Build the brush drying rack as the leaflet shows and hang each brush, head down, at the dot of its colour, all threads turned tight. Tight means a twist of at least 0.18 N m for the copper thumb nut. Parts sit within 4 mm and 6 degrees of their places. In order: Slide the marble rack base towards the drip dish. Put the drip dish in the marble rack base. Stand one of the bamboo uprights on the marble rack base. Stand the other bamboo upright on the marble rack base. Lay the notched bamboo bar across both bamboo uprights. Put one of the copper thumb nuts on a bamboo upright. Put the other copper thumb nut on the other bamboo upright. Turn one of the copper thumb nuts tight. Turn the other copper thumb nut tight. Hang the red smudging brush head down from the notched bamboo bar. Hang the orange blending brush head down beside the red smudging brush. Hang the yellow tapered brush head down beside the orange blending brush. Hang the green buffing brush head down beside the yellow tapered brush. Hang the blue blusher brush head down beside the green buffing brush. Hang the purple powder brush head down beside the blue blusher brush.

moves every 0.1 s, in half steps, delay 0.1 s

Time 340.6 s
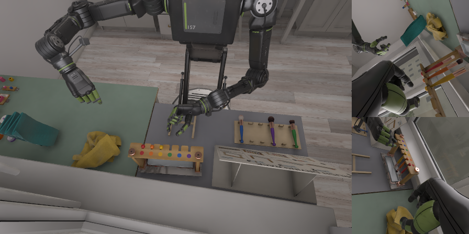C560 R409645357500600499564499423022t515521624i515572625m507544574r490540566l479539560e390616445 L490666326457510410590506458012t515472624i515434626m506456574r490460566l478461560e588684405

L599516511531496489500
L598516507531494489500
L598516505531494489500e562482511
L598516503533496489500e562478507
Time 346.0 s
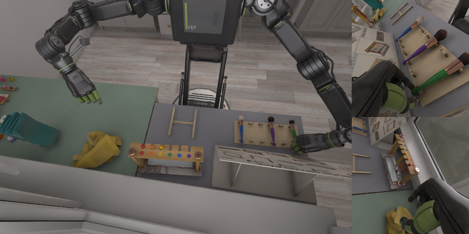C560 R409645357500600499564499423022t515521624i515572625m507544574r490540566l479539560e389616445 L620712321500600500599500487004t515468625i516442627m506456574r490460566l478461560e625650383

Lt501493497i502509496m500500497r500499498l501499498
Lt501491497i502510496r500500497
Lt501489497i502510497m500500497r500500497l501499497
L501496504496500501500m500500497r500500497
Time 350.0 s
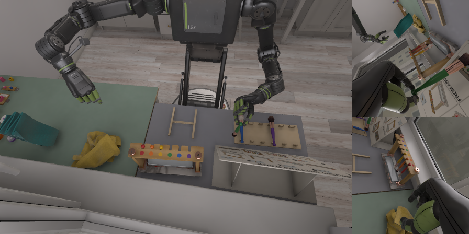C560 R409645357500600499564499423022t515521624i515572625m507544574r490540566l479539560e390616445 L548670333470509405595501470004t515468624i516443626m507455563r490458555l478458551e605684440

L402494497496508501500e444520466
L402494497496508501500e456514462
L402494497496508503500e471506454
L404492496496508503500e478502449
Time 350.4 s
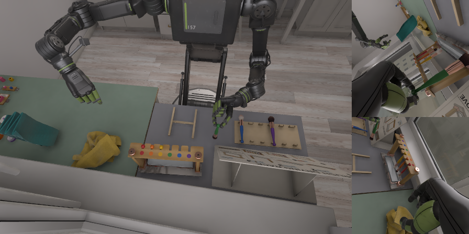C560 R409645357500600499564499423022t515521624i515572625m507544574r490540566l479539560e390616445 L523668332464505407593501464004t515468624i516443626m507455563r490458555l478458551e593688429

L404494496496508501500e475500445
L402494497496508501500e478496439
L400494497496508503500e480492432
L408494494496508503500e477488431
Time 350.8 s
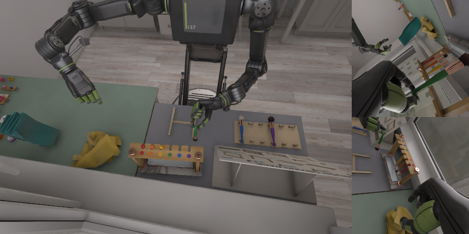C560 R409645357500600499564499423022t515521624i515572625m507544574r490540566l479539560e390616445 L503667331459503409591501459004t515468624i516443626m507455563r490458555l478458551e589688420

L417496488496506501500e475486431
L438496479498504500500e482482432
L461498468498504500500e490478435
L482498464
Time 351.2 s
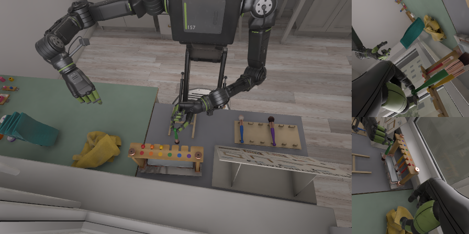C560 R409645357500600499564499423022t515521624i515572625m507544574r490540566l479539560e390616445 L485666327455500410590501455004t515468624i516443626m507455563r490458555l478458551e584685405

L495498470
L501498482
hold
hold
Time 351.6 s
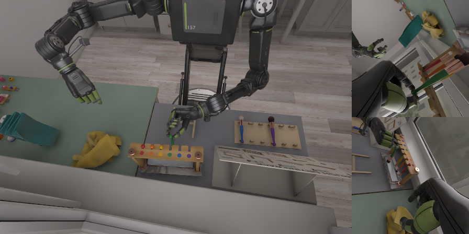C560 R409645357500600499564499423022t515521624i515572625m507544574r490540566l479539560e390616445 L482666321455499411589500454004t515468624i516443626m507455563r490458555l478458551e583681397

L502496502
hold
hold
L503500495
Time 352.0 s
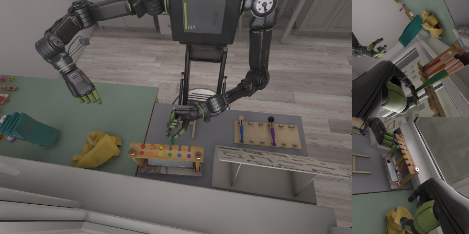C560 R409645357500600499564499423022t515521624i515572625m507544574r490540566l479539560e390616445 L482666321454499411589500454004t515468624i516443626m507455563r490458555l478458551e583681397

L502500490502500502500
L503502481
L502502475t502490497r500499500
L502500473
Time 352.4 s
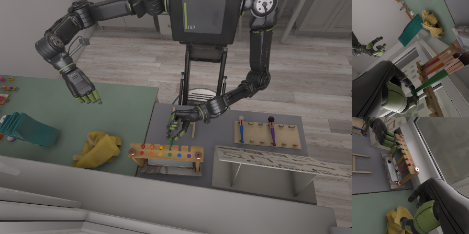C560 R409645357500600499564499423022t515521624i515572625m507544574r490540566l479539560e389616445 L482667318454500411589501454004t515468624i516443626m507455563r490458555l478458551e584680395

L500500476
L501500480
L502500484
L502500490
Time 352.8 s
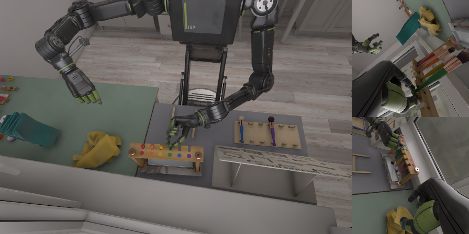C560 R409645356500600499564499423022t515521624i515572625m507544574r490540566l479539560e390616445 L482667312454500411589501454004t516468624i516443626m507455563r490457556l478458551e585676389

L501502496
hold
L502498500t500493498i501507498m500500501r500500501
Lt500495499i501505499m500501502r500501502l501501501
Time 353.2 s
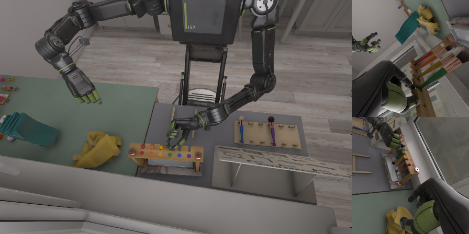C560 R409645357500600499564499423022t515521624i515572625m507544574r490540566l479539560e389616445 L482668311455500411589501455004t516468624i516443626m507455563r490457556l478458551e586675387

Lm500501503r500501503l501501502
Lt501494498m500501503r500501503l501501503
Lm500500503
hold
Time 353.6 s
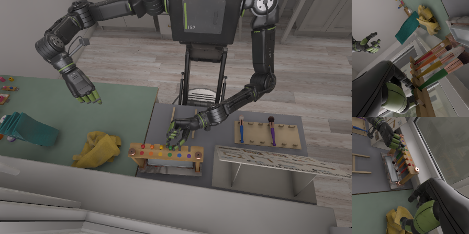C560 R409645357500600499564499423022t515521624i515572625m507544574r490540566l479539560e389616445 L482668310455500411589501455004t516468624i516442627m507456566r490458559l479459554e586675386

L505498503
hold
hold
hold
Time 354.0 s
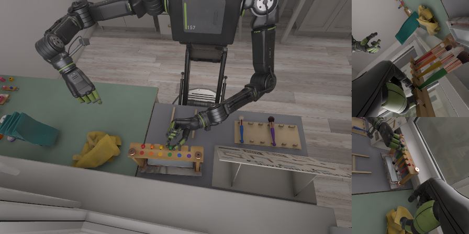C560 R409645357500600499564499423022t515521624i515572625m507544574r490540566l479539560e389616445 L482668311454500411589501454003t516467624i516442627m507456567r490458560l479459554e586675387

Lt500497500i500503499
Lt500501500i500501500
Lt500502500i500498500
Lt500504500i500496500
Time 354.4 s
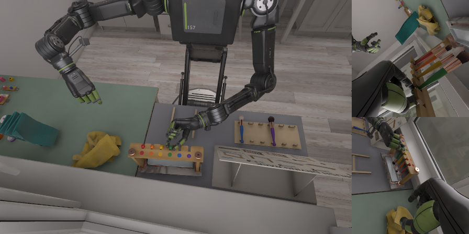C560 R409645357500600499564499423022t515521624i515572625m507544574r490540566l479539560e389616445 L482668311454500411589501454005t515468624i516441627m507456567r490458560l479459554e586675387

Lt500507500i499490499m500500502r500501502l500501501
Lt500507500i499492499m500501503r500502503l500501503
Lt500504500i499496499m500501504r500501505l500501504
Lt500499500m500501504
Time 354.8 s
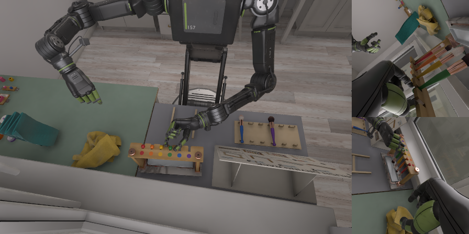C560 R409645357500600499564499423022t515521624i515572625m507544574r490540566l479539560e390616445 L482668311454500411589501454014t515474624i515434626m507456569r490459561l478460555e586675387

Li500501500m500500502r500500502
Li500501500m500500502r500500502l501500501
hold
Lt500498500
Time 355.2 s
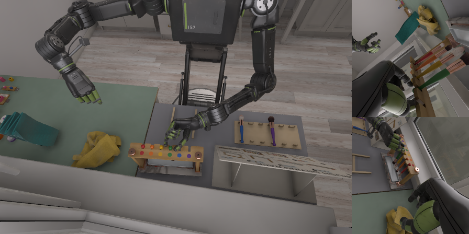C560 R409645357500600499564499423022t515521624i515572625m507544574r490540566l479539560e390616445 L482668311454500411589501454014t515474624i515434626m507457573r490460565l478461559e586675387

Li500501500l500500501
hold
hold
L505494507
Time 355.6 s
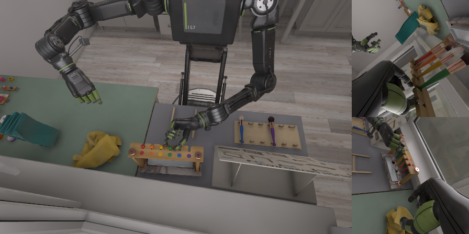C560 R409645357500600499564499423022t515521624i515572625m507544574r490540566l479539560e389616445 L482668311454500411589501454011t515472624i515434626m507457574r490460566l479461560e586675387

L509490517
L517486534
L528484548502498500500
L540488553508498499500e508534566
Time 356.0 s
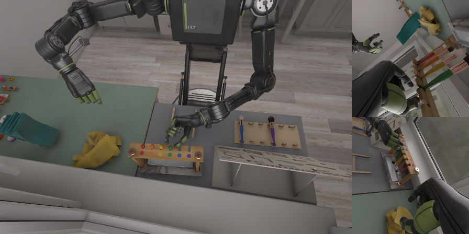C560 R409645356500600499564499423022t515521624i515572625m507544574r490540566l479539560e389616445 L483667314454500411589501454011t515472624i515434626m507457574r490460566l479461560e587677390

L548494551514498496500
L554504536521496493500
L558514522529494490500
L558518511533492489500
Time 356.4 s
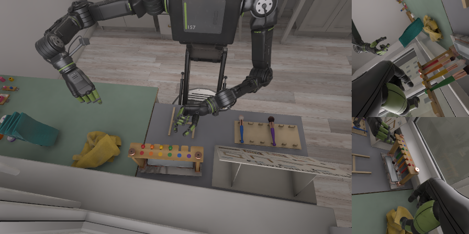C560 R409645357500600499564499423022t515521624i515572625m507544574r490540566l479539560e389616445 L493666325456511411590503456011t515472624i515434626m507457574r490460566l479461560e590683403

L558518509535492489500
L558518509535494489500e515498506
L558520509535494489500
L558520507535492489500
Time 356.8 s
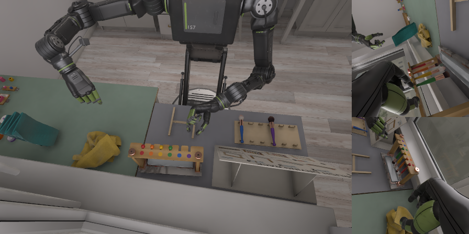C560 R409645357500600499564499423022t515521624i515572625m507544574r490540566l479539560e390616445 L506672327463536415592506462011t515472624i515434626m507457574r490460566l479461560e593683406

L557520505534492487500
L557520503535494489500
L557520501535494489500
L557520499535494489500e517486479
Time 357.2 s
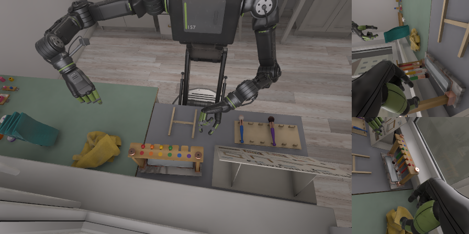C560 R409645357500600499564499423022t515521624i515572625m507544574r490540566l479539560e390616445 L520678329472563428595507469011t515472624i515434626m507457574r490460566l479461560e601680404

L554520498535494489500
L556522497536492486500
L556522497534492487500
L556522496535494489500
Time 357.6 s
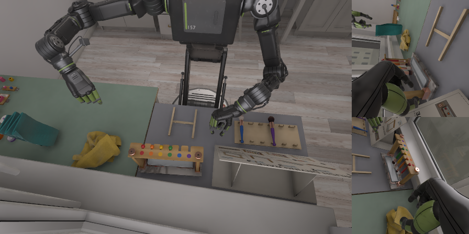C560 R409645357500600499564499423022t515521624i515572625m507544574r490540566l479539560e390616445 L532684329482582446597506476011t515472624i515434626m507457574r490460566l479461560e605676399

L556520496535494489500
L556522496535494489500
L556524497535494489500
L556526497533494489500
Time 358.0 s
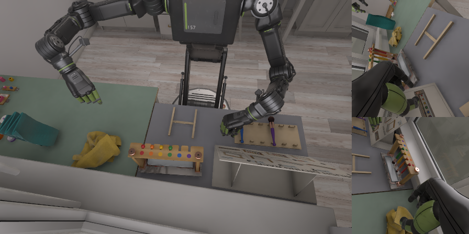C560 R409645357500600499564499423022t515521624i515572625m507544574r490540566l479539560e390616445 L544690329491595469598504482011t515472624i515434626m507457574r490460566l479461560e609672394

L556530497529494490500
L555542500521496493500
L553550502514498496500e510502511
L543544504506498497500
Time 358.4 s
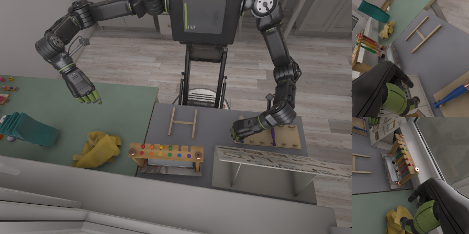C560 R409645357500600499564499423022t515521624i515572625m507544574r490540566l479539560e389616445 L555697329497599487599501486011t515472624i515434626m507457574r490460566l479461560e611670393

L529530502
L514516502
hold
hold
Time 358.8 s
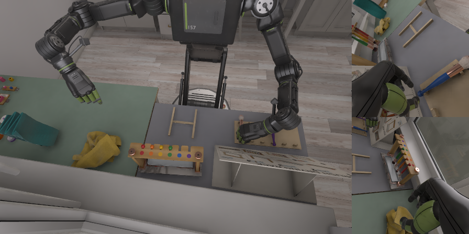C560 R409645357500600499564499423022t515521624i515572625m507544574r490540566l479539560e389616445 L561704330498599489599500487011t515472624i515435626m507457574r490460566l479461560e613671396

hold
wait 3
L500498500
hold
hold
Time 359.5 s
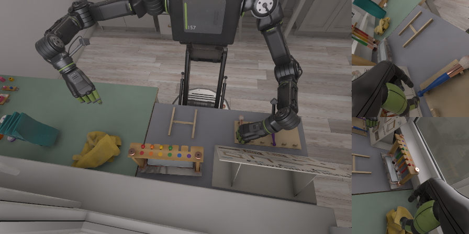C560 R409645357500600499564499423022t515521624i515572625m507544574r490540566l479539560e390616445 L561704330498599489599500487011t515472624i515435626m507457574r490460566l479461560e612671396

hold
L502504502t500503500i500498500
L502510502
L502518500
L502522500
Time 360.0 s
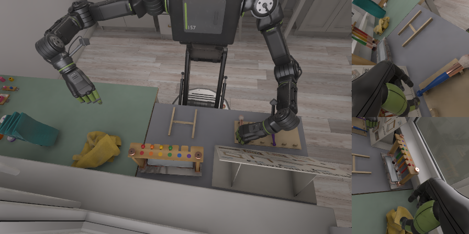C560 R409645357500600499564499423022t515521624i515572625m507544574r490540566l479539560e390616445 L561707329498599489599500487015t515474624i515433626m507457574r490460566l479461560e612671396

L500524500
L500522500
L502514502
L502508502
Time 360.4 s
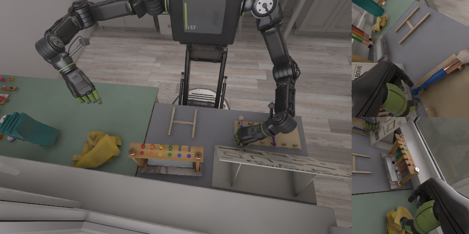C560 R409645357500600499564499423022t515521624i515572625m507544574r490540566l479539560e390616445 L561711329498599489599500487015t515475624i515433626m507457574r490460566l479461560e611672397

hold
hold
hold
Lt500495500i500506500
hold
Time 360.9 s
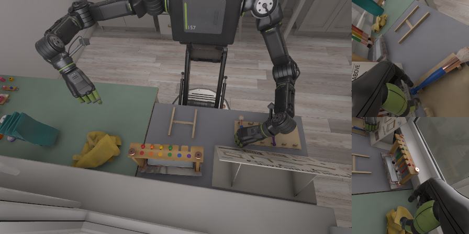C560 R409645357500600499564499423022t515521624i515572625m507544574r490540566l479539560e390616445 L561712329499599489599500487014t515474624i515434626m507457574r490460566l479461560e611672397

Lt500495500i501506500
Lt500496500i501507500
Lt500497500i501506500
Lt499496500i500507499
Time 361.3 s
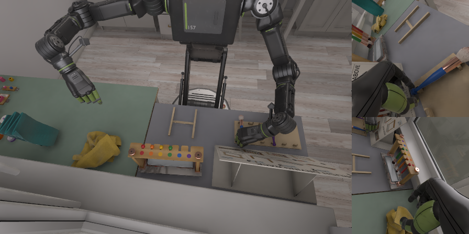C560 R409645357500600499564499423022t515521624i515572625m507544574r490540566l479539560e390616445 L561712329498599489599500487005t515468624i516441626m507457574r490460566l479461560e611672397

Lt499500500i500504499
Lt500495499i501507498r500500499l500500499
Lt501491497i502510496m500500497r500500497l501500497
hold
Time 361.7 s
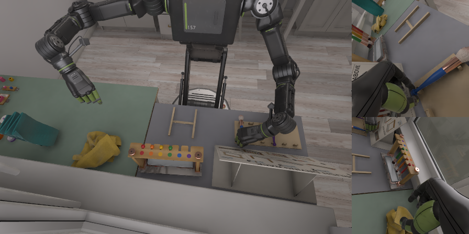C560 R409645357500600499564499423022t515521624i515572625m507544574r490540566l479539560e389616445 L561712329498599489599500487004t515469625i516443626m507457574r490460566l478461559e611672397

Lt501490497i502510497m500500497r500500497
Lm500500497r500500497l501500498
L502496502498502500500i501510497m500500497l501500498
L501490504492502503500m500500497r500500497l500500498
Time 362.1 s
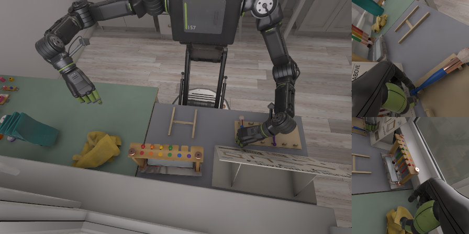C560 R409645357500600499564499423022t515521624i515572625m507544574r490540566l479539560e390616445 L561712329498599489599500486003t515468624i516443626m507457569r490460562l479461556e611672397

L501482508484500504500t501491498m500500497r500500497l500500498
L503474510474498504500
L504468514468500505500m500500497r500499497l500499498
L504466516464500505500
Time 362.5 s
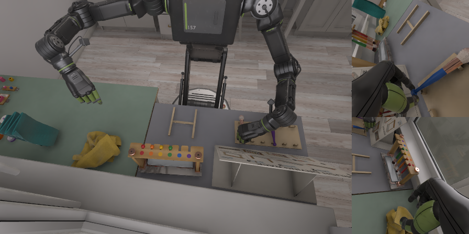C560 R409645357500600499564499423022t515521624i515572625m507544574r490540566l479539560e389616445 L561707330496596472599500486003t515468624i516443626m507456566r490460559l479460553e616673405

L505466517462500506500
L503466520463500508500m500499498r500499499l500499499e518508564
L503466522465500507500e512508567
L504468526464500505500e513506569
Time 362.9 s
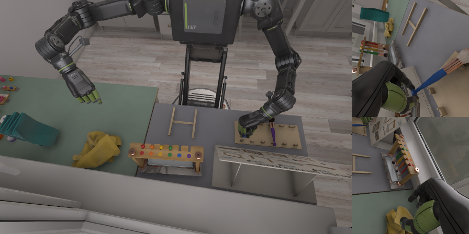C560 R409645357500600499564499423022t515521624i515572625m507544574r490540566l479539560e390616445 L562700333492586449599501486004t515468624i516443626m507456564r490459557l478459552e619674415

L506468527462500506500r499499499l500499499e511504575
L507468531463500508500
L507468535462500506500
L506470538462500506500
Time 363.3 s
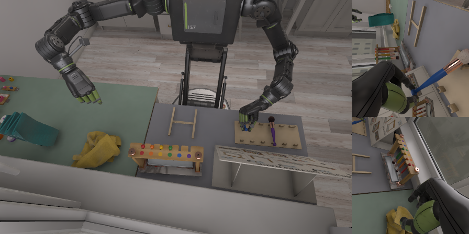C560 R409645357500600499564499423022t515521624i515572625m507544574r490540566l479539560e390616445 L563692338489568427599501486004t515468624i516443626m507455563r490458556l478458551e622675431

L506472538465500507500
L506474538465500507500
L507470533462500506500e492486578
L506466523462500506500
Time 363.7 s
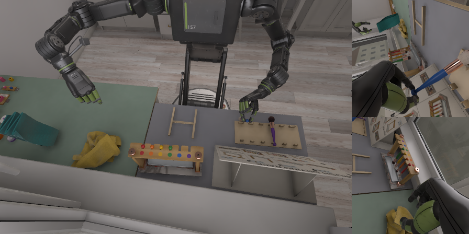C560 R409645357500600499564499423022t515521624i515572625m507544574r490540566l479539560e390616445 L563686346487545412599501486004t515468624i516443626m507455563r490458556l478458551e622672449

L502460514462500506500
L498456502464500505500
L485458492468502505500
L464464487475504506500
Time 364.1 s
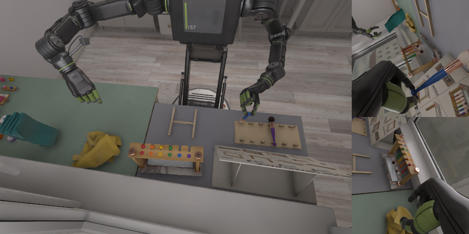C560 R409645357500600499564499423022t515521624i515572625m507544574r490540566l479539560e390616445 L563676348486520403599501486004t515468624i516443626m507455563r490458556l478458551e620670460

L441474483483506505500
L422484478490510502500
L409490475494512501500e452544440
L403494474496512501500e438546441
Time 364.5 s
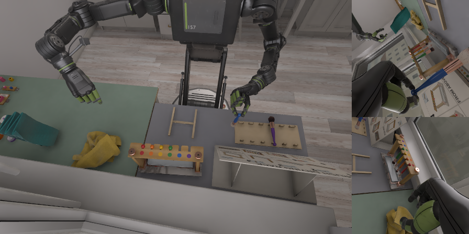C560 R409645357500600499564499423022t515521624i515572625m507544574r490540566l479539560e390616445 L549671343480508402598501480004t515468624i516443626m507455563r490458556l478458551e615676453

L403492474496514501500e434542439
L405492476496514503500e434534439
L403492476496514503500e432528442
L405492476496512501500e438520439
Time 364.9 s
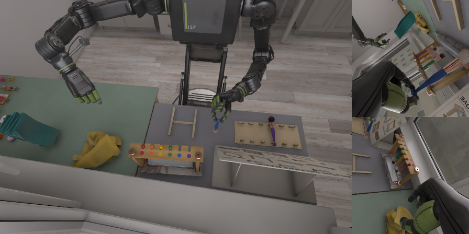C560 R409645357500600499564499423022t515521624i515572625m507544574r490540566l479539560e390616445 L526669337471504404596502471004t515468624i516443626m507455563r490458556l478458551e601685440

L405492476496512501500e457510430
L405492476496512503500e472502419
L411494473496512503500e475496417
L419494470496512501500e477490416
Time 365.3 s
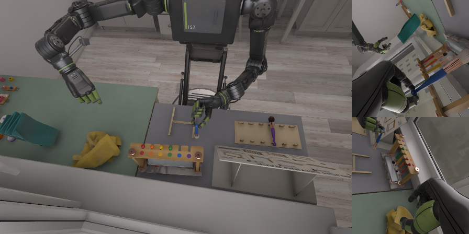C560 R409645357500600499564499423022t515521624i515572625m507544574r490540566l479539560e390616445 L502668330462500408592501462004t515468624i516443626m507455563r490458556l478458551e589688420

L438494465498510500500e482486422
L461496459e488484433
L482498460e492486451
L495498470e495490466
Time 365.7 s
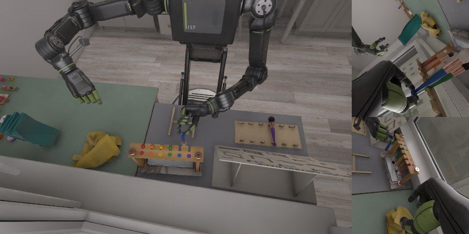C560 R409645356500600499564499423022t515521624i515572625m507544574r490540566l479539560e390616445 L492667322458500409591501458004t515468624i516443626m507455563r490458556l478458551e585685406

L502498484e499494482
L503498493e499498492
Le498498498
hold
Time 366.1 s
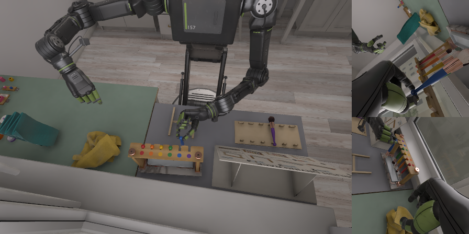C560 R409645357500600499564499423022t515521624i515572625m507544574r490540566l479539560e390616445 L492667319458500409591501458004t515468624i516443626m507455563r490458556l478458551e585684404

hold
L501498496
L500498490
L500500484
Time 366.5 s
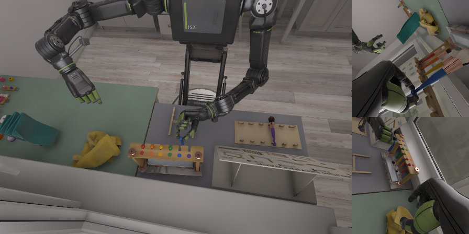C560 R409645357500600499564499423022t515521624i515572625m507544574r490540566l479539560e390616445 L491667318458500409591501458004t515468624i516443626m507455563r490458556l478458551e585683403

L501502478
L500498474
L500498476
L501500480e493494483
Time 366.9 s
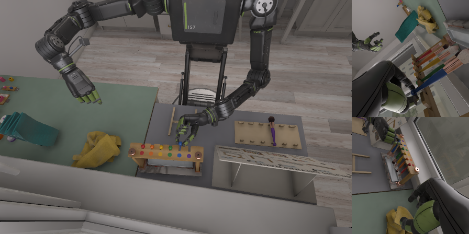C560 R409645356500600499564499423022t515521624i515572625m507544574r490540566l479539560e390616445 L491667313458500409591501458004t515468624i516443626m507455563r490458556l478458551e585681398

L500502486t502490497i502509497r500499500e494496489
L500500490e497496490
L503500493e499496494
Le498500498
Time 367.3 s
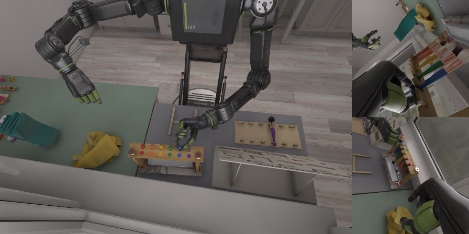C560 R409645357500600499564499423022t515521624i515572625m507544574r490540566l479539560e390616445 L490668310458500409591501458003t516468624i517443626m507455563r490457556l478458551e585680396

L502498502
hold
hold
Lt500495499i500505499
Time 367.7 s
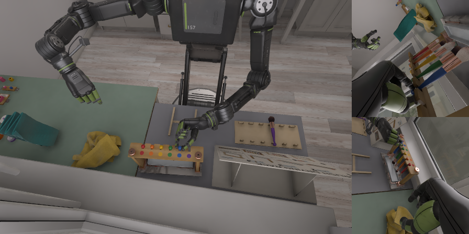C560 R409645357500600499564499423022t515521624i515572625m507544574r490540566l479539560e390616445 L491668310458500409591501458003t516467624i517443626m507455563r490457556l478458551e584681396

Lt500499500i500500501
Lt500502500i500498500
Lt500504500i500497499
Lt500507500i499491499m500500502r500501502l500501501
